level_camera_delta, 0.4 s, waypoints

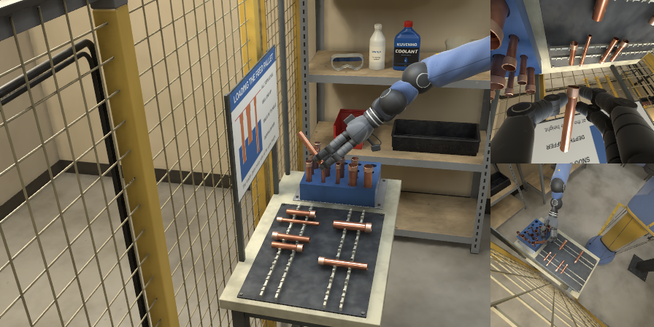R 179 784 1522, -76 65 1, -23 -26 -94, 14, tips 0 -18 176, 15 20 178, -15 16 178. Base. Camera 976, -3 46 89, 100 7 0

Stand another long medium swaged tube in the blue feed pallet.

R532484575410549520486t500519492i500485494m500484493 B500500500
